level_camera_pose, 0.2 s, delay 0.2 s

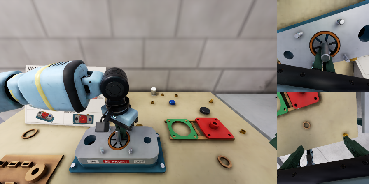R 390 224 134, 1 100 0, 100 -1 -5, 110. L -61 323 238, 0 100 0, -87 0 50, 4. Base. Camera 408, 0 51 86, 100 0 0
R597556284501600500600499495110 L485581310500600500413500550004 B500500500

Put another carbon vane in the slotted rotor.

L485581310500600500413500550019
